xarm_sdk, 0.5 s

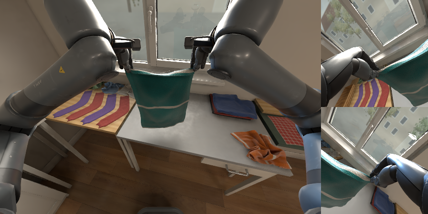R 536 -132 1226, 36 0 -93, 93 -1 36, 0, tips 16 40 123, 24 54 126, 6 46 123, -13 48 121. L 536 117 1225, 37 -1 -93, -93 1 -37, 0, tips 15 -36 124, 24 -50 125, 6 -53 126, -13 -48 121. Base. Head 0 42. Camera 135 -2 1383, 74 0 -67, 0 -100 0
right.set_servo_cartesian([536.0, -132.3, 1225.6, 158.8, -0.6, 89.3])
right.set_gripper_position(0)
right.move_thumb(15.6, 40.4, 123.4)
right.move_index(24.1, 54.0, 125.8)
right.move_middle(5.6, 45.7, 123.0)
right.move_ring(-12.6, 47.9, 121.0)
left.set_servo_cartesian([536.2, 117.1, 1224.6, -158.2, -0.4, -90.5])
left.set_gripper_position(0)
left.move_thumb(15.2, -36.3, 124.4)
left.move_index(23.7, -50.2, 124.9)
left.move_middle(5.6, -52.7, 125.7)
left.move_ring(-12.6, -47.5, 120.8)
base.move(0.0, 0.0, 0.0)
head.move(-0.1, 42.1)

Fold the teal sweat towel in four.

right.set_servo_cartesian([500.4, -82.0, 1223.5, 161.2, -0.5, 85.4])
right.move_thumb(20.4, 66.5, 111.5)
right.move_index(22.3, 35.6, 117.9)
right.move_middle(5.6, 40.9, 120.0)
right.move_ring(-13.1, 48.1, 121.0)
left.set_servo_cartesian([520.2, 166.0, 1221.4, -160.5, -0.1, -94.4])
left.move_thumb(20.6, -65.9, 111.9)
left.move_index(22.8, -32.5, 116.9)
left.move_middle(5.6, -42.3, 120.3)
left.move_ring(-12.1, -47.5, 120.8)
base.move(0.1, 0.0, 0.0)
